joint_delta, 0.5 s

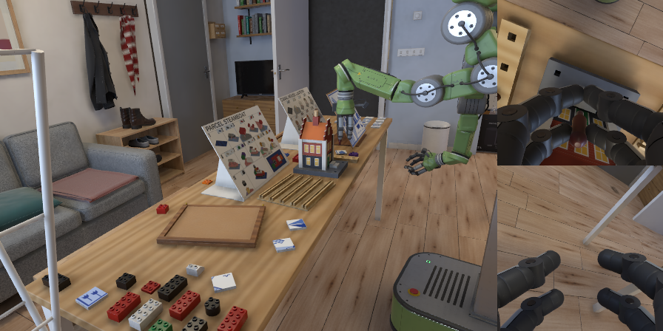R joints 80 -39 52 22 112 -66 -70, 322 -364 636, 88 -22 -42, 5 -84 55, 29, tips 18 -23 147, 18 22 147, -18 22 147, -18 -22 147. L joints -5 -31 91 48 54 -138 -2, 457 163 910, 0 -2 -100, -50 86 -1, 0, tips 18 9 146, 18 -4 146, -18 -13 146, -18 12 146. Torso joints 712. Base. Camera -82 1417 1278, 61 -72 -34, -78 -63 -7

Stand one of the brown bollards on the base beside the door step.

R500500500500500500500501t500500500i500500500m500500500r500500500 L620499324626424593110500t500497499i500504498m500506498r500494498 B500500500
